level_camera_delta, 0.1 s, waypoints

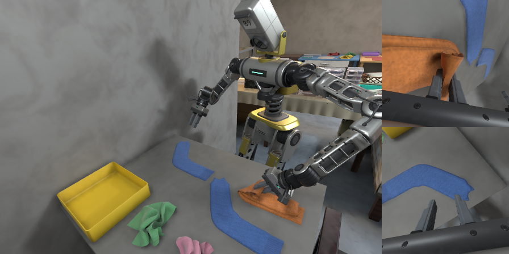R -31 492 994, -48 82 -31, -53 0 84, 36. L 230 602 567, -56 71 43, -56 -70 44, 13. Base. Camera 637, -4 45 89, 100 8 0

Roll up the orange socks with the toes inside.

R500500500 L501499499499501500533
